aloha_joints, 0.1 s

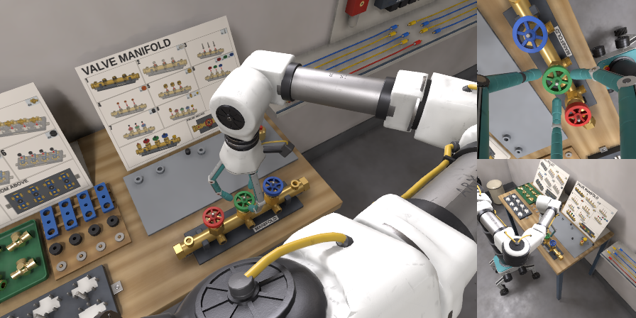R joints 53 80 -66 121 -103 82 93, 349 -325 123, 0 0 -100, -62 79 0, 49, tips 0 -32 199, 26 15 199, -26 16 199. Torso joints 512. Base. Camera 10 -193 769, 55 -20 -81, -38 -92 -3
[0.918, 1.392, -1.157, 2.116, -1.790, 1.432, 1.619, 0.28, 0.000, -0.032, 0.199, 0.026, 0.015, 0.199, -0.026, 0.016, 0.199, 0.512, 0.000, 0.000, 0.000]

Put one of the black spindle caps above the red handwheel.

[1.022, 1.324, -1.179, 2.053, -1.754, 1.505, 1.612, 0.24, 0.000, -0.026, 0.199, 0.021, 0.012, 0.199, -0.022, 0.012, 0.199, 0.512, 0.000, 0.000, 0.000]
